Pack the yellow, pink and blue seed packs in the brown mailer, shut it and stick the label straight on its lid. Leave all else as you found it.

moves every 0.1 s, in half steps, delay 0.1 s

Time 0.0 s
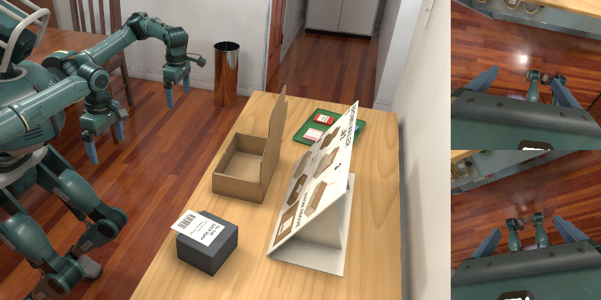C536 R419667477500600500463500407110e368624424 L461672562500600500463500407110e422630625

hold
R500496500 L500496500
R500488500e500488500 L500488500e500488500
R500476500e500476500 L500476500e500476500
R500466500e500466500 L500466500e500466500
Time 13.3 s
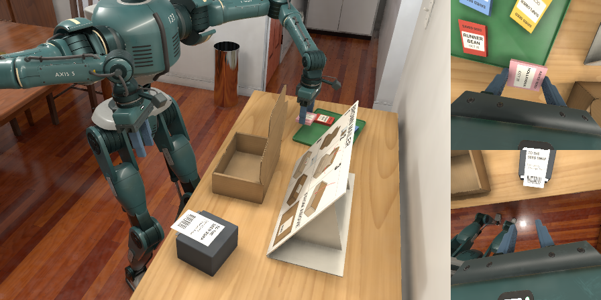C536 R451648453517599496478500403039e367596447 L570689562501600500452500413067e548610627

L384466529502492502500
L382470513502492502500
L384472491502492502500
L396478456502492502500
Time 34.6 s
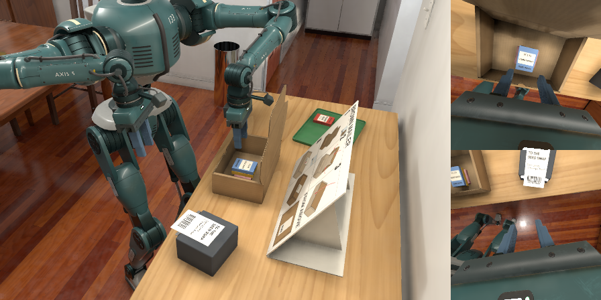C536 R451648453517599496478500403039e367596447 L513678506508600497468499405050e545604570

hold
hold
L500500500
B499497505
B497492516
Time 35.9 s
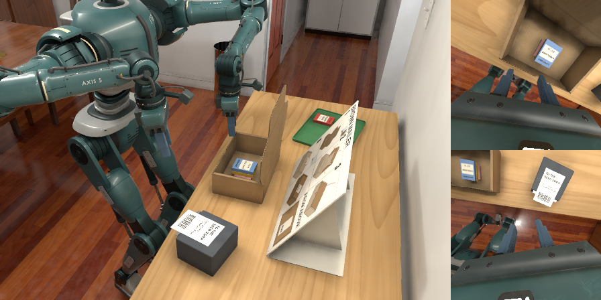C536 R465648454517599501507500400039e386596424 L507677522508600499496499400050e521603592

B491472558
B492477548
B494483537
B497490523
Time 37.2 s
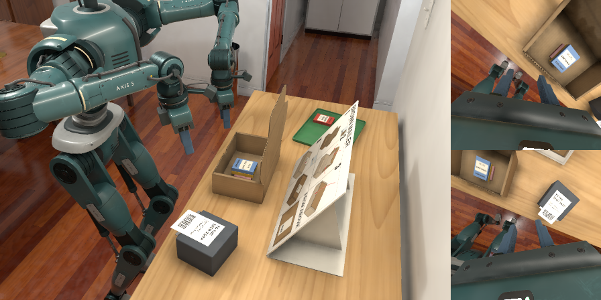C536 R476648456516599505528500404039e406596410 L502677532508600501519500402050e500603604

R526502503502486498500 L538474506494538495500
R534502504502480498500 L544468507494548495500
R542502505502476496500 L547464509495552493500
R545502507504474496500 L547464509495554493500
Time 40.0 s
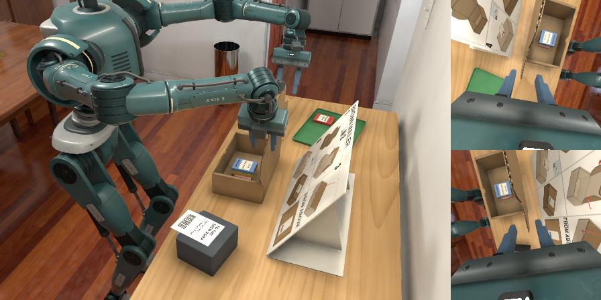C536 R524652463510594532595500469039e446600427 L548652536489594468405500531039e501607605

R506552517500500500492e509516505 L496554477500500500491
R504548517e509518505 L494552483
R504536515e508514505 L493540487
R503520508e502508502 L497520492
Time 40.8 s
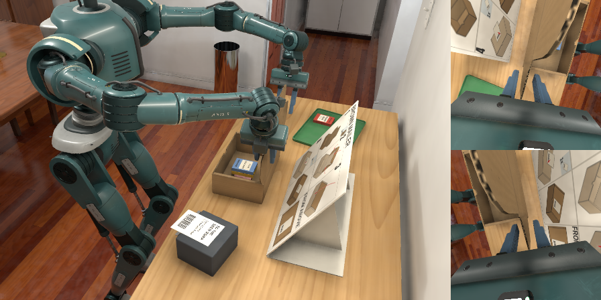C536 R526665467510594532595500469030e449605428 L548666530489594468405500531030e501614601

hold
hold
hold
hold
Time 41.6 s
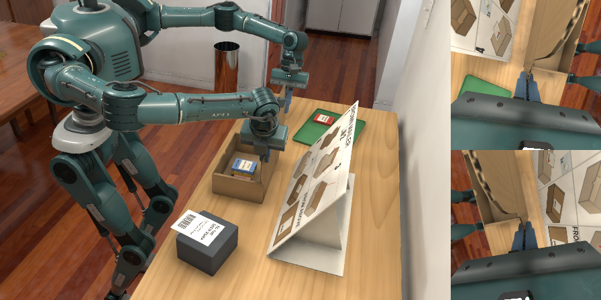C536 R526665467510594532595500468002e449605429 L548666530490594468405500531002e501614602

R496500502500524500500 L494500501500476502500
R494500503500532500500 L490500503500468502500
R491500505500540498500e481480488 L488500503500460502500
R491498507500548498500 L488500501500452502500
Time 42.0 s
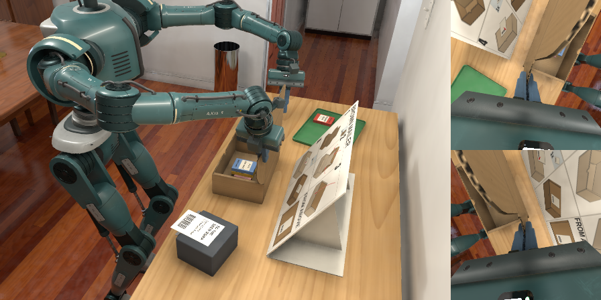C536 R525665468517594529586500450002e446604426 L546666530497594466401501511002e501613606

R491498507500552500500 L488500499500448502500
R493498509500554500500 L486500498500446502500e496482520
R493500511500554498500 L486500496500446502500e497476512
R495498511500554498500 L487500494500446502500
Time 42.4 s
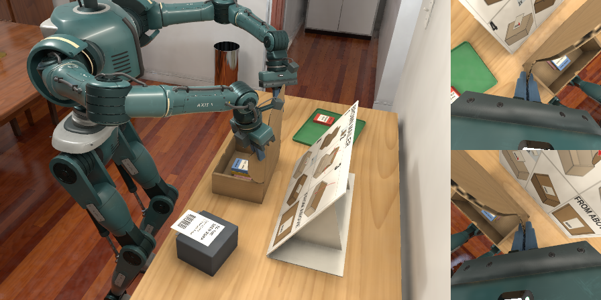C536 R523665469527594520560500420002e443599425 L544666530511594467404501471002e500611612

R497498512500554500500e505472513 L487500492500446502500
R498498514500554500500e512470519 L489500493500446504500
R498498516500554500500e516474522 L489500491500446504500
R500500516500554498500e517476524 L489500489502446502500
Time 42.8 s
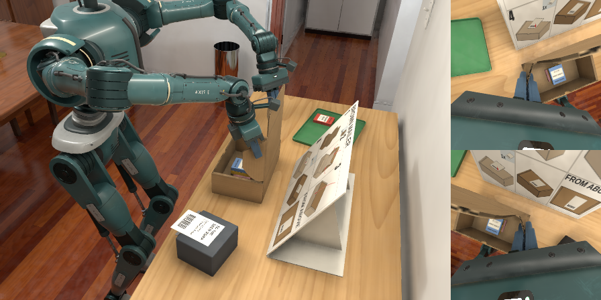C536 R521665472533594507522500402002e443593427 L542666529523594474425500434002e499607612

R500500514500552498500e521478529 L489500487502448502500
R502498514500548498500e525482531 L489500487500452502500
R504498515500544498500e525486531 L491500487500456504500
R504498515500540498500 L493502487500460504500
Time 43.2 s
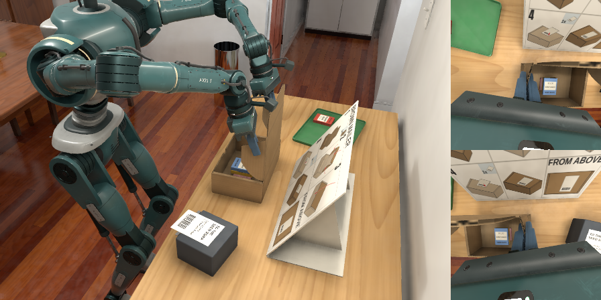C536 R521666474533594494482500402002e447588432 L540666527532594485456500410002e500603607

R502498514500532496500 L493502489500470502500
R501500512499524494500 L491502491498478498500
R499500512497514492500 L489504493497484494500
R493502511495508487500e502502500 L484504496495490491500
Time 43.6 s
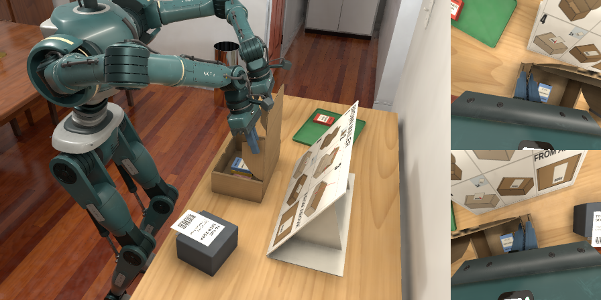C536 R521666476533593486460500408002e451586437 L539666526537593492478500402002e500602602

R487506513494504479500e495508489 L478508500494498483500
R481510512491500473500e495508489 L474512501491502475500
R476512513487496468500e497514490 L472514503489504473500
R476516513488494466500e500532486 L469518505489506471500e500506516
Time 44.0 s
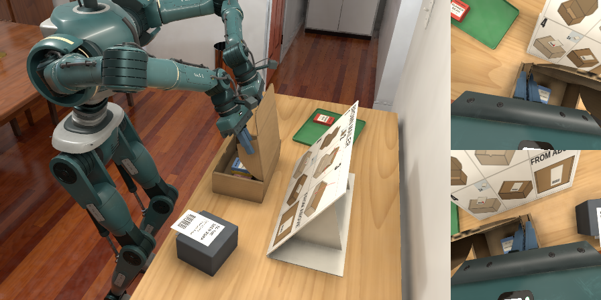C536 R517667477548585479457502410002e450587436 L535668527552584488481498402002e500602605

R476518513486490466500e505538489 L469520505491508469500
R477520511483490468500e509550489 L471522505493510469500
R479522512483490468500e513560493 L473524505493512469500
R481524512483490468500e514568498 L475526503493512469500
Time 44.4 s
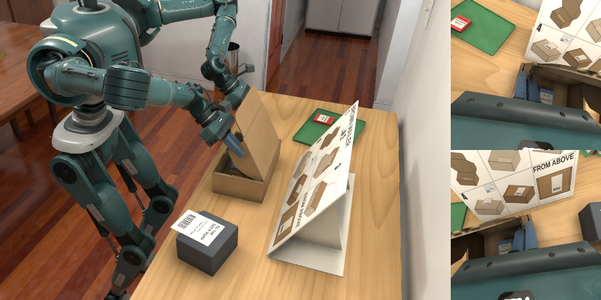C536 R511671479569567474462503407002e450595432 L530672529572566480476497403002e500605608

R483524510483490470500e514572502 L478526502495510469500
R485524508485490472500e508570499 L480524502495510471500
R489522509486492478500 L482520498496508479500
R491516507490494485500 L486516496498508486500
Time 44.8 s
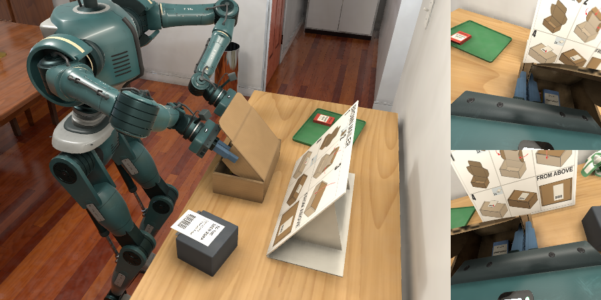C536 R508676480584546472468501405002e452610431 L526677531585545474470500404002e501613607

R495512508493496489500e491552491 L491512495499506492500
R497508506e485548488 L492508495500504496500
R500506504498498498500e494524497
hold
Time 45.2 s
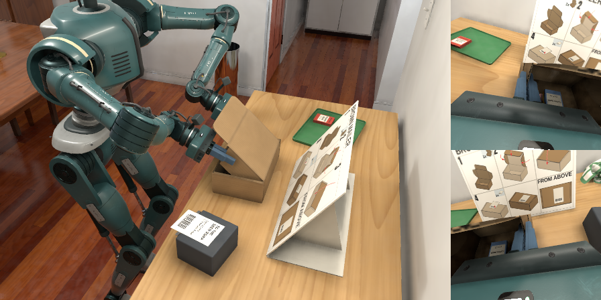C536 R506678480588539471469500405002e452620431 L525678532588538472470501405002e501618606

hold
hold
L497502494502504504522
hold
L497502494
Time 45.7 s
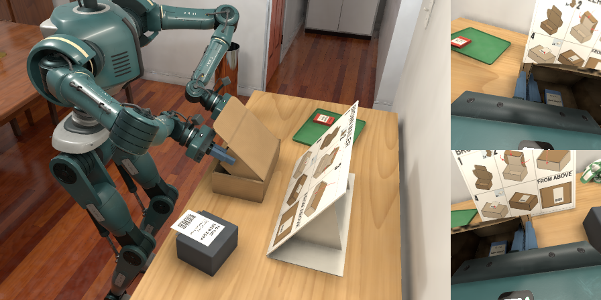C536 R506678480588539472469500405002e451620430 L524678531588538472469501405007e501618606

hold
hold
hold
L492496503
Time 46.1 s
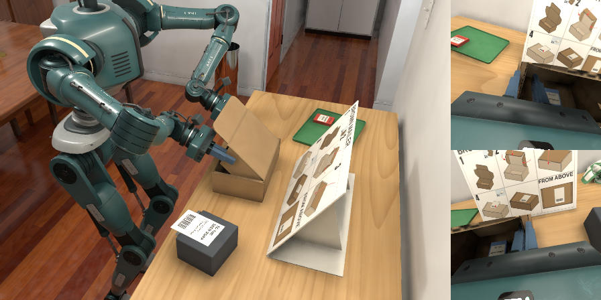C536 R507678480588538472470499405002e452620431 L524679531587540471468501405024e501618606

L473486511
L454476519e500492504
L437470521502502500500e500490500
L436468513508510503505e502478504
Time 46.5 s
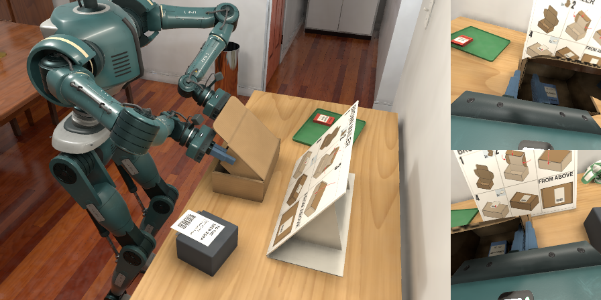C536 R507678480588538472470499405002e452620431 L516675534587540471467501405024e501617607

Re500498500 L448468498517520510500e499456508
L455466485528532517511e495430511
L452462477538542522500e488410517
L447458474542548525507e480398516
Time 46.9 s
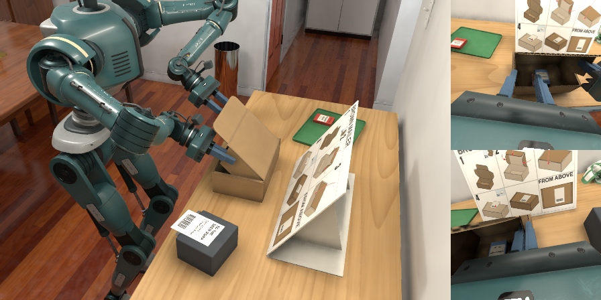C536 R507678480588538472470499405002e452620431 L504667532576553463449512415036e500607608

L443456473543550527500e473394511
L448454476542552523506e465400506
L458456477541554513500
L478462479537554494500
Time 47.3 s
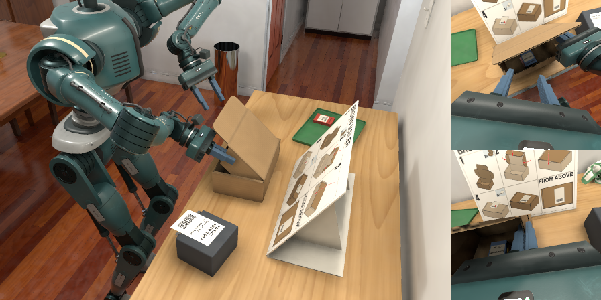C536 R507678480588538472470499405002e452620431 L493657526549577460419524446049e494585611

L502470482529552473500
L518476486523552460500
L523478489519552456500e484472496
L523480489519552456500e484476498
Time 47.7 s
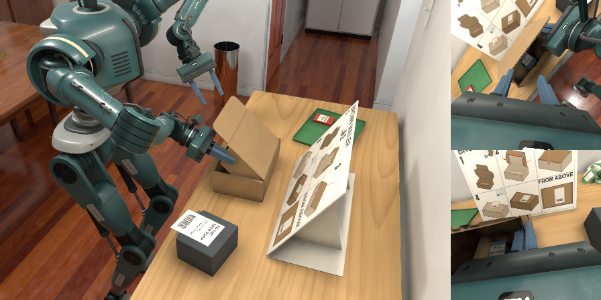C536 R507678480588538472470499405002e452620431 L493650523549576458414550489049e489574608

L526484487517548458500e488484499
L530502479512536467494
L535526472506518483500
L537538472502506496495
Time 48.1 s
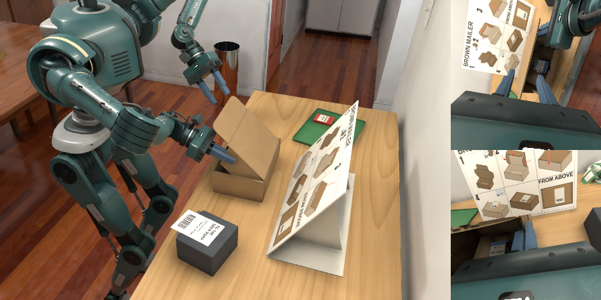C536 R507678480588538472470499405002e452620431 L499649519555567450433571521043e487571607

L533536476
L520524482498500500460
L509512493
hold
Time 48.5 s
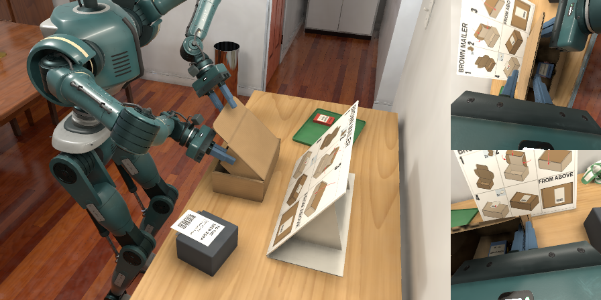C536 R507678480588538472470499405002e452620431 L505656514555567449433571522027e492577602

hold
hold
hold
hold
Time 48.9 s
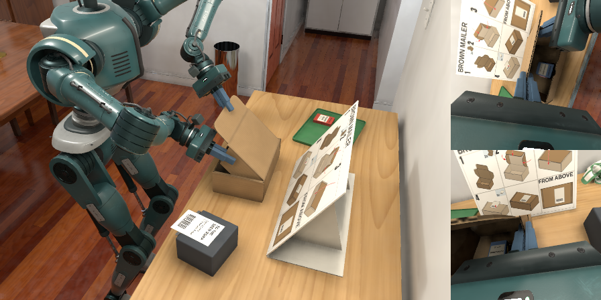C536 R507678480588538472470499405002e452620431 L505656514555567449433571522002e492578602

hold
hold
hold
L502496498
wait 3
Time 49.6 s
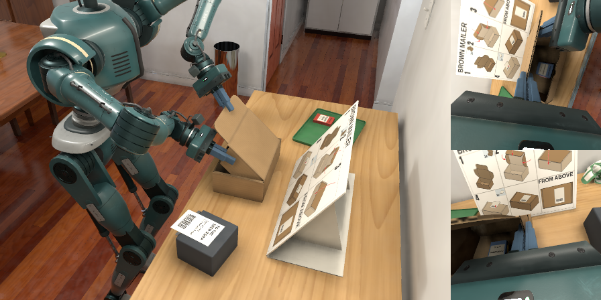C536 R507678480588539472470499405002e452620431 L506656514554567449433571522002e492577602

R500504500500500502522
hold
hold
hold
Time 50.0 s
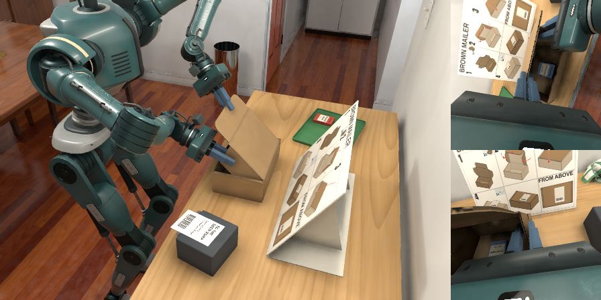C536 R507678480587539472470499405017e452620431 L506655514555566449434572521002e492577602

hold
hold
R490494503
R471486509
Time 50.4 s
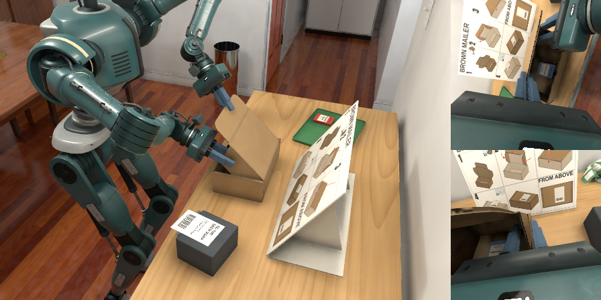C536 R506678481587539472470499405024e452620431 L506655514555566449434572521002e492577602

R452478513
R436470513500498500500e496496496
R451474486501490506500e464470464
R489486438502480516500e398436418 Le500498500
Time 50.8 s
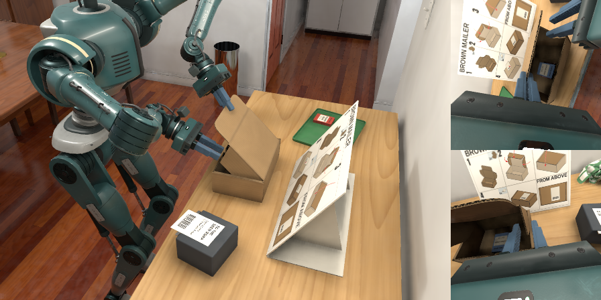C536 R495673483588541474472499404024e451620430 L506656514555566449434572521002e492578602

R521498406505476527505e348434402
R539508402508478537500e349458427
R556510414511486544515e405468463
R570510449513500546500
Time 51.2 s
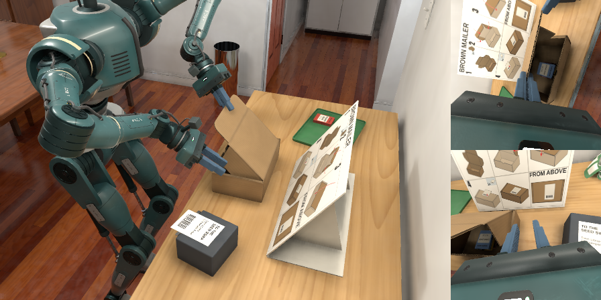C536 R500673463579561489487499401033e424608413 L506655514555566449434572521002e492577602

R579512479513510548514e569458532
R579518493510516551500e592482544
R581518495510518553500e602496558
R576520508510516551513
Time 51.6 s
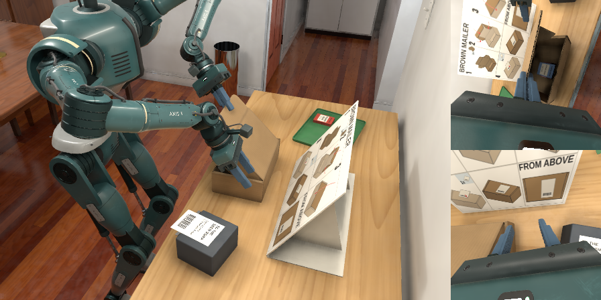C536 R518676458550586491479502402052e433602418 L506655514555566449434572521002e492577602

R569518528511514546500
R564518543509512541513
R555518570508508533500
R543520601507504523508
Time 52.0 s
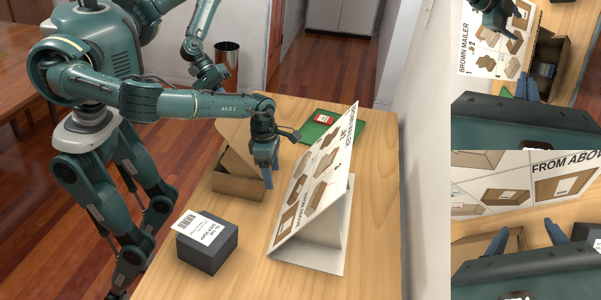C536 R533680466518598495470500405074e456605436 L506655514555566449434572521002e492577602

R537520615506502519500e564530614
R534520612504502517503
R528514590503500512500
R519510561503500508500
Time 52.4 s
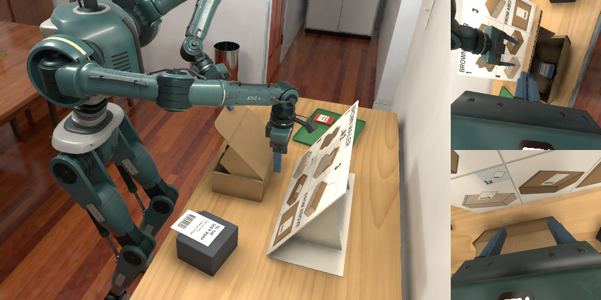C536 R541684491502600499469500405085e470612461 L506655514555566449434572521002e492577602

R511506531
R505502511
hold
hold
hold
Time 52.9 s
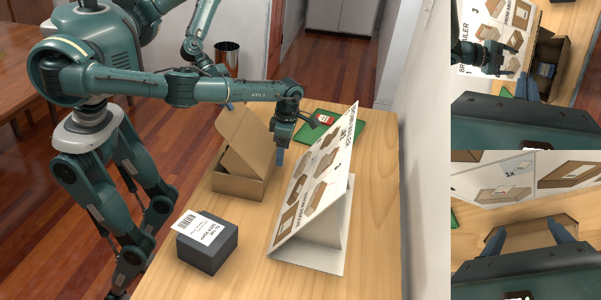C536 R543685497500600500469500405085e473617473 L506655514555566449434572521002e492577602

hold
R498514502
R495526506
R491538509500498500500
R487542513 L502502502
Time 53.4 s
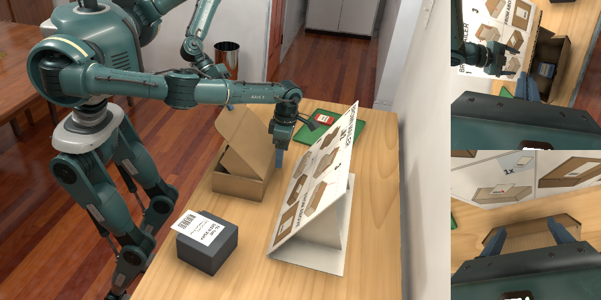C536 R543688497500600500469500405085e473618473 L506655514555566449434572521002e492577602

R483530510 L503504506499498494500
R483514508 L503508510496498485500
R489504505 L499512510493498475500
L495514506490498465500e522542466
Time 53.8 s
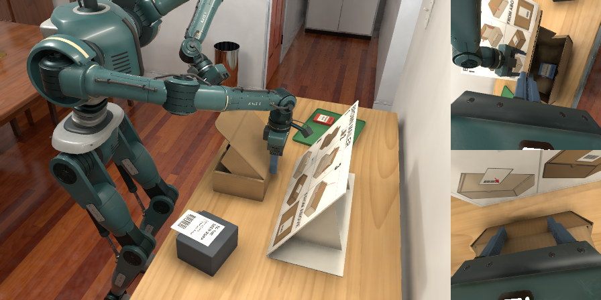C536 R539694499500600500470500405085e473620470 L506656515559562448438576520002e493580603

R498502500 L498516504488498460500e521548452
L500516502487498458500
L502514500485498456500e523584458
L504512498485498456500e521602474
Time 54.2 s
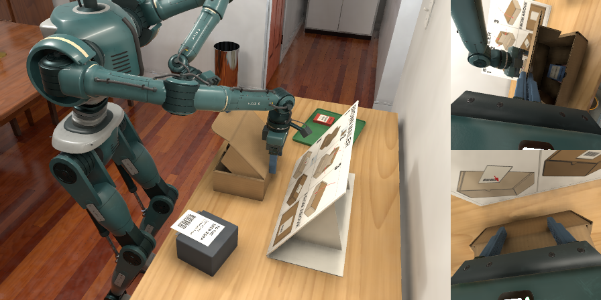C536 R539694500501600500469500405085e472620470 L504659516573538444462592513002e498590594

L506512497485498458500e515606488
L508514497485500458500e509602495
L508514497485500458500e502594500
L508514497486498462500e495590506
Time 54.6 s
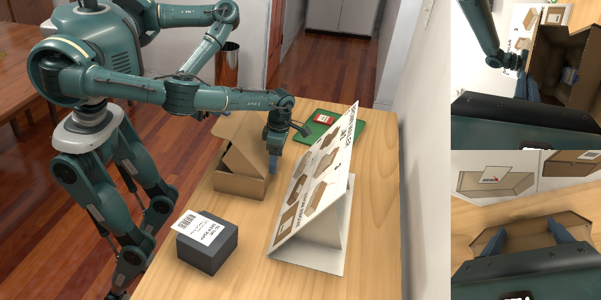C536 R539694499501600500469500405085e472620470 L504662516581506442494600502002e501612591

L508514497486498462500e491584507
L508514497486500462500e489576513
L508514499487500468500e485566508
L506512499489500475500e487552509
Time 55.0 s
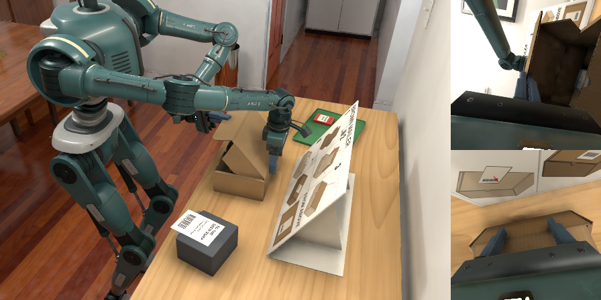C536 R539694499501600500469500405085e472620470 L505665516578476442524597493002e499630592

L504508498492500483500e489538509
L504504498495498491500e493524509
L504502500
L504502500498500500510
